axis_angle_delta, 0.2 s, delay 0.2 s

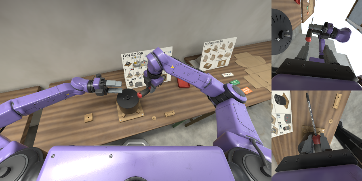R 430 -86 253, -1 0 -100, -82 -58 0, 27. L 403 85 305, -1 -100 -6, 0 -6 100, 49. Base. Head 0 57. Camera 120 0 718, 54 0 -84, 0 -100 0

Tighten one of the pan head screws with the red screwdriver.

right position: -2.8 4.2 4.9; rotation: 0.00 0.01 -1.00 36.1; gripper: 0.0
left position: -0.1 -3.8 -0.2; rotation: -0.91 0.05 0.41 0.3
base: 0.0 0.0 0.0
head: 0.0 -0.1
